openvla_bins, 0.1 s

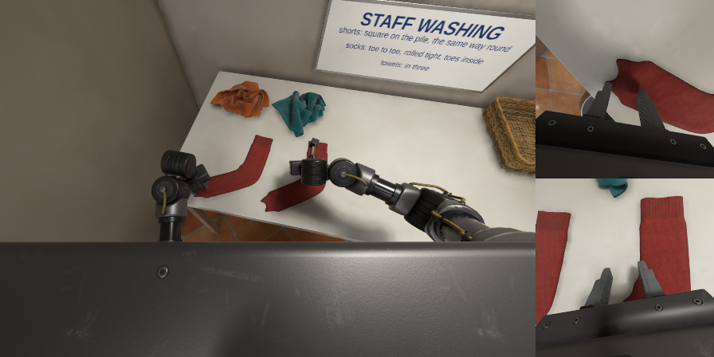R 131 -53 800, -1 -16 99, 100 -3 1, 41. L -256 39 773, -3 38 92, 86 -47 22, 41. Base. Head 0 63. Camera 740, 0 -45 -89

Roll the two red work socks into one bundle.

116 119 133 129 128 126 96 128 126 128 131 128 132 94 128 128 128 128 128
